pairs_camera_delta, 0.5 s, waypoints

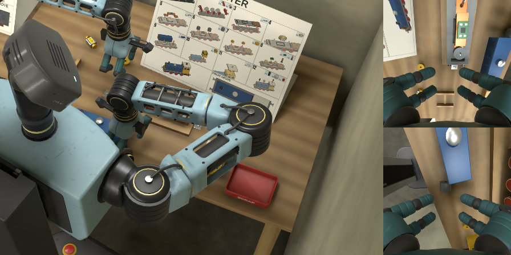R -165 38 1632, -5 54 84, 57 -68 47, 40, tips 19 -28 112, 19 28 113, -19 28 113, -19 -28 113. L -189 -166 1692, -6 54 84, -36 78 -52, 35, tips 18 26 110, 19 -26 110, -19 -26 110, -19 26 110. Base. Camera 1459, 6 -54 -84

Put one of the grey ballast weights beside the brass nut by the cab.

R: position x=-2 y=+1 z=+0 rotation rx=-0.1 ry=-0.1 rz=+0.1 grip=-13 thumb thumb_x=+0 thumb_y=+8 thumb_z=+8 index index_x=+0 index_y=-6 index_z=+4 middle middle_x=+0 middle_y=-6 middle_z=+4 ring ring_x=+0 ring_y=+6 ring_z=+4 | L: position x=+0 y=+0 z=+0 thumb thumb_x=+1 thumb_y=+1 thumb_z=+0 index index_x=+0 index_y=+0 index_z=+0 middle middle_x=+0 middle_y=+0 middle_z=+0 ring ring_x=+0 ring_y=+0 ring_z=+0 | base forward=+0 left=+0 turn_left=+0.0
